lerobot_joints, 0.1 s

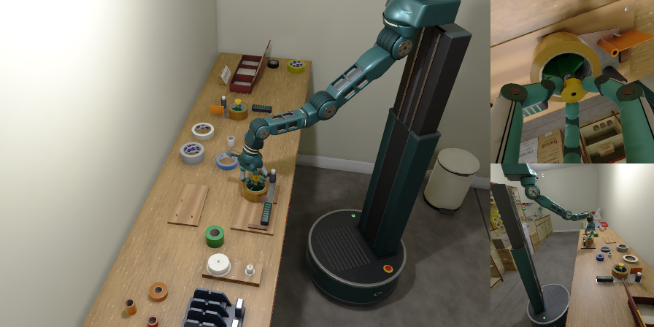R joints -7 47 43 4 -65 170, 622 63 104, -25 -7 -97, -93 -26 26, 27, tips 0 -22 153, 20 11 152, -19 11 152. Torso joints 811. Base. Camera 1043 1261 1290, -23 -72 -66, -96 29 1
{"j1.pos": -6.6, "j2.pos": 47.2, "j3.pos": 43.0, "j4.pos": 3.8, "j5.pos": -65.3, "j6.pos": 170.2, "grip.pos": 19, "thumb_x.pos": 0.0, "thumb_y.pos": -21.7, "thumb_z.pos": 152.6, "index_x.pos": 19.6, "index_y.pos": 11.3, "index_z.pos": 152.1, "middle_x.pos": -18.8, "middle_y.pos": 10.9, "middle_z.pos": 152.4, "t1.pos": 811.0, "forward.pos": 0.0, "left.pos": 0.0, "turn_left.pos": 0.0}

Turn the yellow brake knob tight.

{"j1.pos": -6.6, "j2.pos": 47.4, "j3.pos": 42.8, "j4.pos": 3.8, "j5.pos": -65.4, "j6.pos": 170.2, "grip.pos": 20, "thumb_x.pos": 0.0, "thumb_y.pos": -22.1, "thumb_z.pos": 152.4, "index_x.pos": 20.6, "index_y.pos": 12.3, "index_z.pos": 152.1, "middle_x.pos": -19.8, "middle_y.pos": 11.9, "middle_z.pos": 152.4, "t1.pos": 811.0, "forward.pos": 0.1, "left.pos": 0.0, "turn_left.pos": 0.0}
